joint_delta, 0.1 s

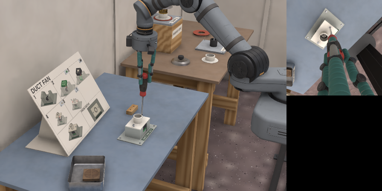R joints -22 40 45 73 -20 72 -31, 635 -84 1055, 1 -1 -100, -13 -99 0, 31. Torso joints 874. Base. Camera 2 1384 1792, 35 -82 -45, -91 -40 2

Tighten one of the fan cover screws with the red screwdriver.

R470537517476501511787469 B500500500
